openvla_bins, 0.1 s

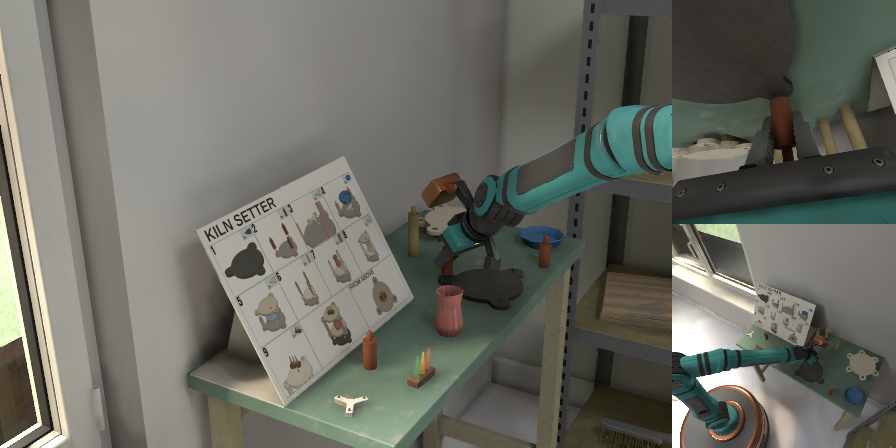R 224 72 1787, -37 51 78, -80 24 -54, 22. Camera 789, -3 -93 -37

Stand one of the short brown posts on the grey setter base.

128 130 128 128 128 128 0
